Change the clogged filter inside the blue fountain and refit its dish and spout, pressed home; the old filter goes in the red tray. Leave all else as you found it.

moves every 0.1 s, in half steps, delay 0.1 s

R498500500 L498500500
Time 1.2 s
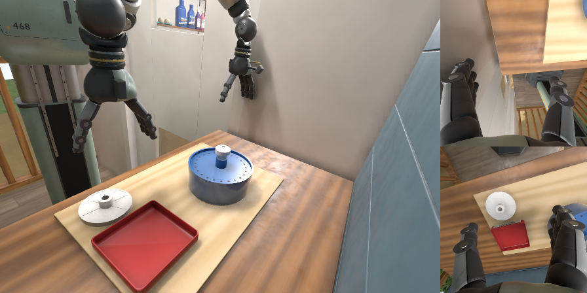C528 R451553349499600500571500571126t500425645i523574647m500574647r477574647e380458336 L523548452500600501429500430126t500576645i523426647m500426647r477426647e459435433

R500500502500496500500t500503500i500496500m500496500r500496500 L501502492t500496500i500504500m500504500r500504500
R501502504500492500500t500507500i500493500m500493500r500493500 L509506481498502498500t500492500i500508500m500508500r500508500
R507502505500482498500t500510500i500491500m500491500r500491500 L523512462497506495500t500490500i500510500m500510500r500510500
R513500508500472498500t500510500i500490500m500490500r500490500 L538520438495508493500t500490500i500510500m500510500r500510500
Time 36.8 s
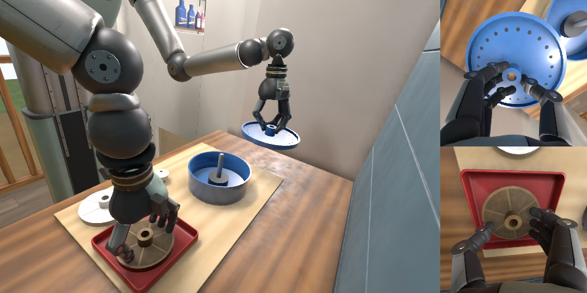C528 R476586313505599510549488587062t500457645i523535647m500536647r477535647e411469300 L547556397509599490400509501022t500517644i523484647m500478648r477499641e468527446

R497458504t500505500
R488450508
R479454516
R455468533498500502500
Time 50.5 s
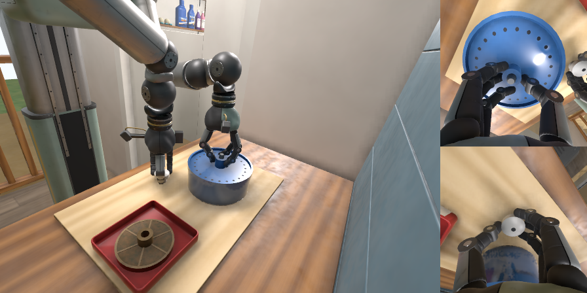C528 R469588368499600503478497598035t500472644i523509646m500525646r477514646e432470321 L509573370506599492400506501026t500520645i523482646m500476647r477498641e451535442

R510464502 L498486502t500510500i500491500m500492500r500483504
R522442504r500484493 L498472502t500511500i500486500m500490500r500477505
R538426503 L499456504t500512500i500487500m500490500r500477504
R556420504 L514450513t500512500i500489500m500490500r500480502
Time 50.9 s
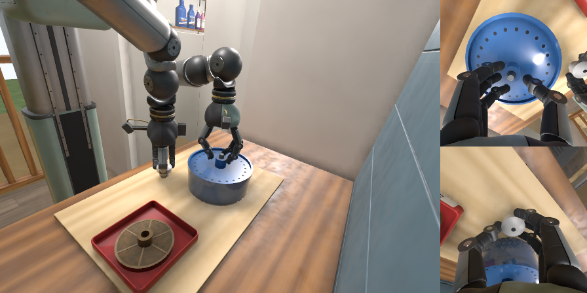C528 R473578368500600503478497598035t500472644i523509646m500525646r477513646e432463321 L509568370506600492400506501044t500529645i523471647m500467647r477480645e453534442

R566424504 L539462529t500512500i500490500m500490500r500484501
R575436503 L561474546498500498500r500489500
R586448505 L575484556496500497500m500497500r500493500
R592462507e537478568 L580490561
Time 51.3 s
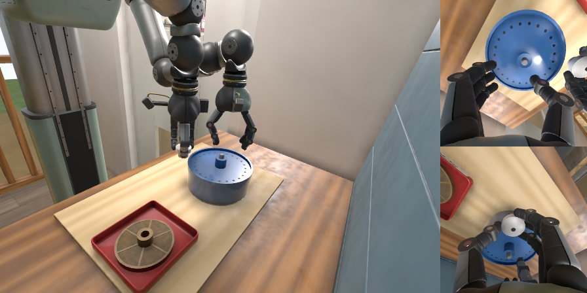C528 R489563368499600504478496598035t500472644i523509646m500525646r477513646e437455329 L519560378507599491400507501066t500541645i523461647m500457647r477462647e458532444

R593478505 L582492562498500498500m500501500
R581490502 L582490562496500497500i500499500m500502500
R555496502t500529488m500483495r500483493 L579492559496500497500
R531498499t500531487i500485493m500482494r500482492 L566492549
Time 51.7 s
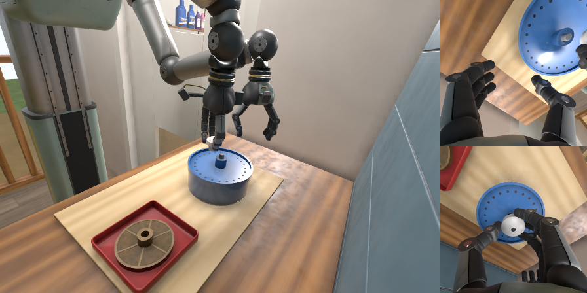C528 R507558369499600504478496598035t500472644i523509646m500525646r477513646e444456344 L538558391507599488400507501066t500542645i523459647m500458647r477459647e464529445

L545496534
R498502500i500485494 L523496518500500498500
L507498507
hold
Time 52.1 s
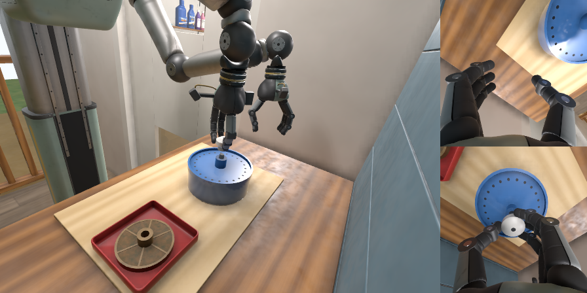C528 R510558369499600504478496598035t500472644i523509646m500525646r477513646e445456346 L547557397508599488400508501066t500542645i523459647m500459647r477459647e467527445

hold
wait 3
R496502497
hold
R496502499
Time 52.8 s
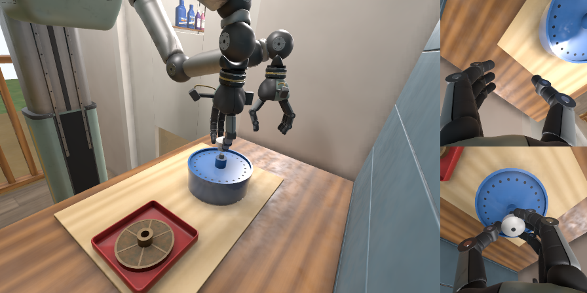C528 R510559369499600504478496598035t500472644i523509646m500525646r477513646e445456346 L547557398508599488400508501066t500542645i523459647m500459647r477459647e467527445

hold
hold
R496512499
R498522500
R498524500
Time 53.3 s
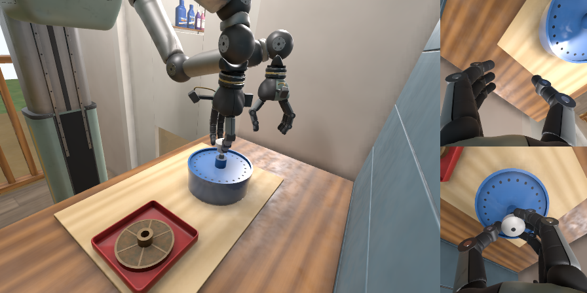C528 R510561369499600504478496598035t500472644i523509646m500525646r477513646e445458346 L547557398508599488400508501066t500542645i523459647m500459647r477459647e467528445

R498520500
R498522502
R498520502
R498518500
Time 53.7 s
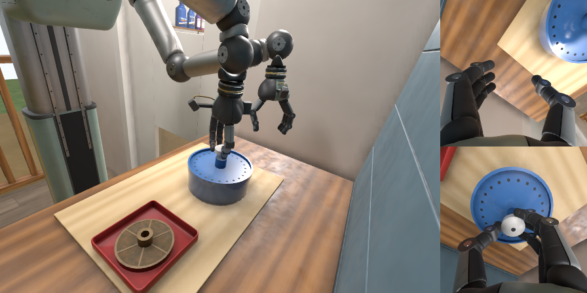C528 R510565369499600504478496598035t500472644i523509646m500525646r477513646e445460347 L547556398508599488400509501066t500542645i523459647m500459647r477459647e467527445

R498526500t500534485i500484493m500480494r500480491
R498532500t500538481i500481491m500479494
R496536499r500480491
R496536499
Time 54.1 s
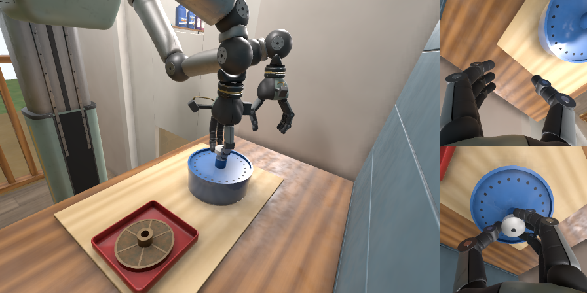C528 R510565369500600504479496598035t500473644i523509646m500525646r477513645e445462348 L546556398509599488400509501066t500542645i523459647m500459647r477459647e467527445

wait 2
R496528499
R496522499
R496514499
R496506499
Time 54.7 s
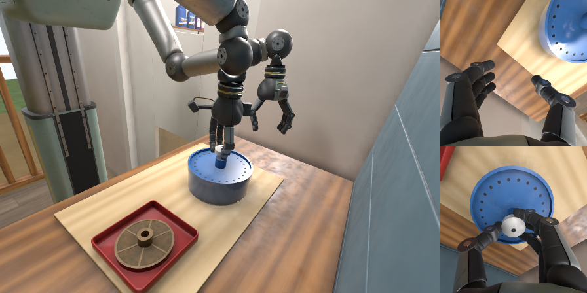C528 R510565369499600504479496598035t500473644i523509646m500525646r477513646e445461348 L547557398508599488400509501066t500542645i523459647m500459647r477459647e468527445

R496500499
R496496501
R496494501
hold
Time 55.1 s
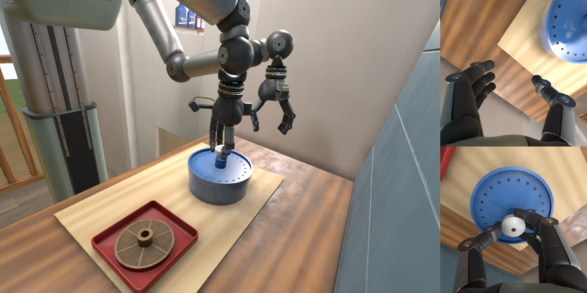C528 R510565369499600504479496598035t500473644i523509646m500526646r477513646e445461347 L547557397508599488400508501066t500542645i523459647m500459647r477459647e467528445

hold
Rt500520493i500490496m500489497r500489496
R498494500t500501500i500499500m500499500r500499500
R498492500t500499500i500501500m500501500r500501500
R498492500
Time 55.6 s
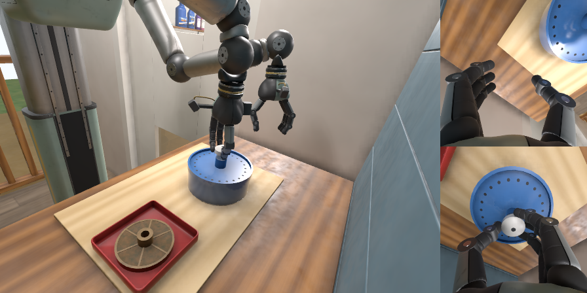C528 R510565369499600504478496598038t500471644i523510647m500526646r477514647e445460347 L547556398508599488400508501066t500542645i523459647m500459647r477459647e467528445

Rt500500499i500501499m500501499r500500499
R496492499r500500499
R496482499t500496500i500504499m500505500r500504499
R496470499t500491501i500513500m500508501r500513500
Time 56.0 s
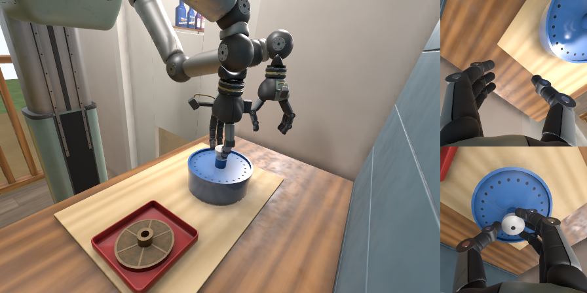C528 R510563369499600504478496598040t500470644i523512646m500528646r477516646e445459346 L547557398508599488400508501066t500542645i523459647m500459647r477459647e467527445

R484456497t500488501i500520500m500511501r500520500
R469444494t500487500i500522500m500511500r500519500
R443448490t500492500i500516500m500507500r500512500
R422460484t500496500m500503500e461456422
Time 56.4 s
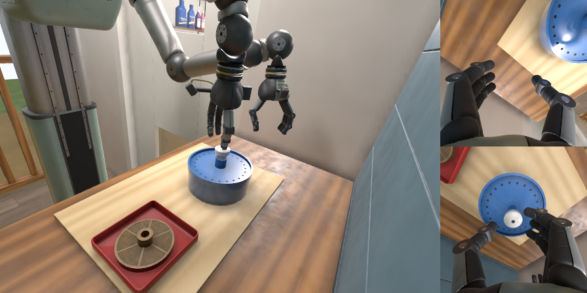C528 R506552368499600503478497598064t500458645i523533646m500540647r477535646e441450337 L547557398508599488400508501066t500542645i523459647m500459647r477459647e467527445

R428474485t500499500m500499500e465466437
R447484490t500501500i500502500
R474496497t500502500m500498500
R492500501t500503500
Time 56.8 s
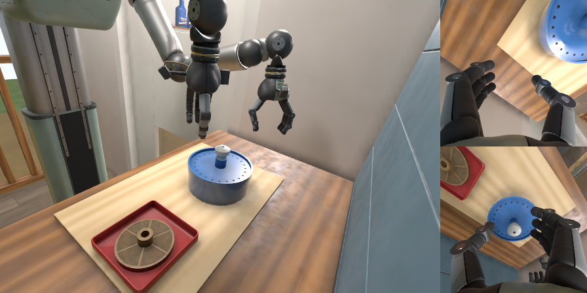C528 R493546365500600503478497598066t500456645i523538646m500540647r477538646e435445326 L547556397508599488400508501066t500542645i523459647m500459647r477459647e467527445

hold
hold
hold
hold
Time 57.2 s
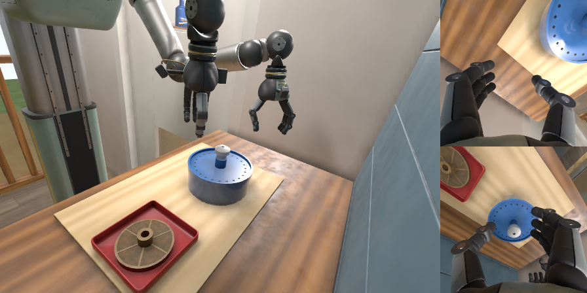C528 R493547365499600503478496598063t500458645i523539646m500539647r477538646e435445326 L547557397508599488400508501066t500542645i523459647m500459647r477459647e467527445

hold
hold
hold
hold
